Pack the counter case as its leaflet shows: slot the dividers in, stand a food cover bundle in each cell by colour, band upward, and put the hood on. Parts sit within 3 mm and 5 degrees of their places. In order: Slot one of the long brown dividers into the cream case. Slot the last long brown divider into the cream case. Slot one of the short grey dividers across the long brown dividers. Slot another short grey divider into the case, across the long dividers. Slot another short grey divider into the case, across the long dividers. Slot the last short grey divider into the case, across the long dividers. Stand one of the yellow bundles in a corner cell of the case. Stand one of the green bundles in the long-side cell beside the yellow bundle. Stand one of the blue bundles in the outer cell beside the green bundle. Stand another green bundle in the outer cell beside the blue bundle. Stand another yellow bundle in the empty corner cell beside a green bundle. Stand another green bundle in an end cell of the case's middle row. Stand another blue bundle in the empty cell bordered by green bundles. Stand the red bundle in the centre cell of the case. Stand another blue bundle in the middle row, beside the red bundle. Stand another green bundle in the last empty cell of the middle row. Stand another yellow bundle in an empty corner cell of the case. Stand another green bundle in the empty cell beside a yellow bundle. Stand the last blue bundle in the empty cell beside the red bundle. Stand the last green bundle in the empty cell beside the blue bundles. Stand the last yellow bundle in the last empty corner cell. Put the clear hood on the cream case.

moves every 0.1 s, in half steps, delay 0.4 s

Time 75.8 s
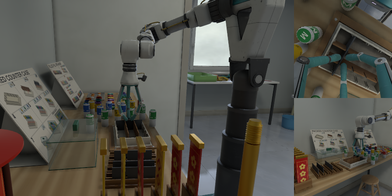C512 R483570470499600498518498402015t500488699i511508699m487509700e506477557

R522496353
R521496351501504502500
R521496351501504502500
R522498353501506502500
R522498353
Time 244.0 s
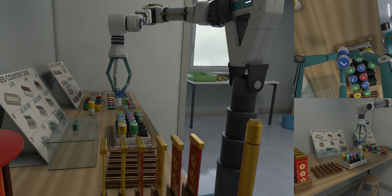C512 R471545482499600500583501444027t500481698i518510699m482510699e506449565

R572502430
R551504450i480491493m518490493
R531504471
hold
hold
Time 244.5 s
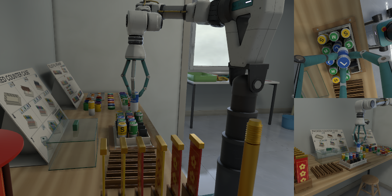C512 R490545462499600500583501444027t500481698i518510699m483510699e498448551

hold
hold
R503520501499500498500t500511497i482490493m518490493
R501542502498500497500t500510497i483491494m517491494
R501568502
R500580500i484492494m516492494
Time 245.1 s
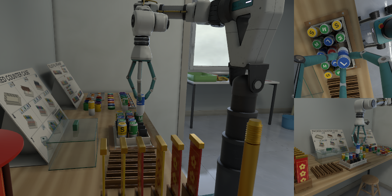C512 R495546457500600500583500444027t500481698i518510699m483510699e496449545

R502586499
R504584500t500509497e498546494
R504572500498500501500t500509498
R504554500
R502532499
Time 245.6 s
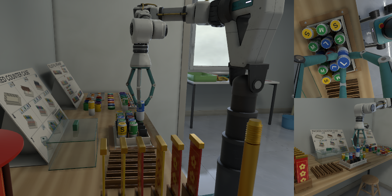C512 R495554457501600499583498444027t500481698i518510699m483510699e496454545

R502516499
hold
hold
hold
Rt500505499i492496498m508496498
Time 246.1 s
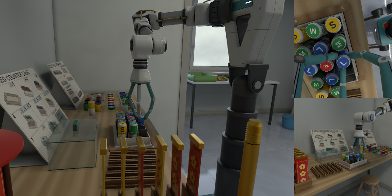C512 R495568457501600498583498444027t500481699i518510699m483510699e495462544

R502502499t500499500i500500501m500500501
Ri501500500m499500500
R502500499t500498500i501501500m499501500
R502494499t500498500i501501499m499501499
R503484498t500498500i501501500m499501500
R503466498
R502446499t500499500i501501500m499501500
